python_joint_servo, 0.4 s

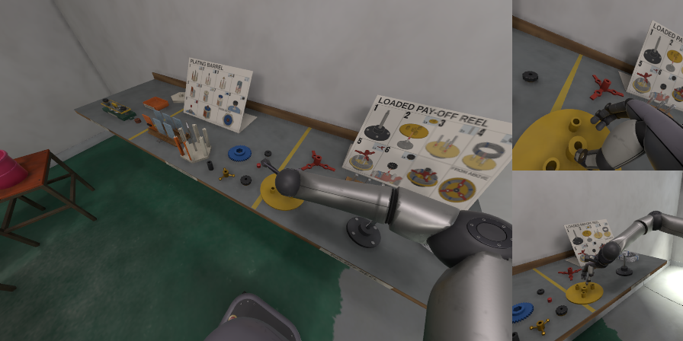R joints 103 8 72 100 55 72 -45, 504 147 65, 16 38 -91, 92 -39 0, 39, tips 13 13 104, 20 65 105, 5 65 105, -8 34 56. Torso joints 718. Base. Head 32 48. Camera 118 41 549, 57 35 -74, 52 -85 0
arm.servo_j([1.801, 0.141, 1.253, 1.754, 0.952, 1.262, -0.791])
arm.gripper.move(0.039)
arm.move_thumb(0.013, 0.013, 0.104)
arm.move_index(0.020, 0.065, 0.105)
arm.move_middle(0.005, 0.065, 0.105)
arm.move_ring(-0.008, 0.034, 0.056)
torso.move(0.718)
base.move(0.000, 0.000, 0.000)
head.move(0.551, 0.836)

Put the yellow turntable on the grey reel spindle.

arm.servo_j([1.793, 0.122, 1.249, 1.739, 0.946, 1.262, -0.782])
arm.move_middle(0.005, 0.066, 0.105)
